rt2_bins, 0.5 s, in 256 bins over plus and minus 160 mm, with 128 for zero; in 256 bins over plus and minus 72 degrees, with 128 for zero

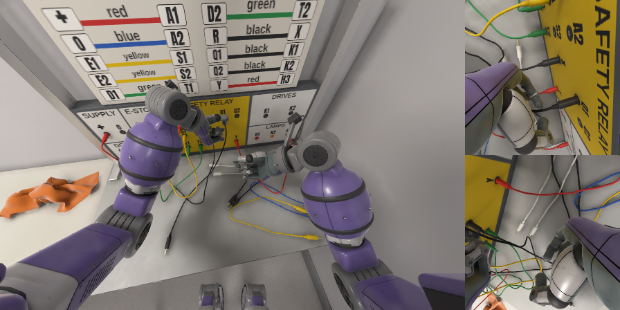R 389 -2 996, 9 98 -18, 23 -20 -95, 11, tips 17 29 107, 17 65 107, 7 43 74, -10 40 66. L 525 20 1018, 55 -78 -30, 8 -31 95, 8, tips 16 -30 107, 18 -62 108, 7 -45 63, -11 -43 56. Base. Head 0 52. Camera 136 0 1363, 62 0 -79, 0 -100 0

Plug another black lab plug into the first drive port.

0 82 159 111 108 103 187 226 128 128 128 128 128 128 128 128 128 128 128 128 89 132 143 123 124 116 225 129 127 128 128 128 128 128 129 135 129 130 134 128 128 128 128 128
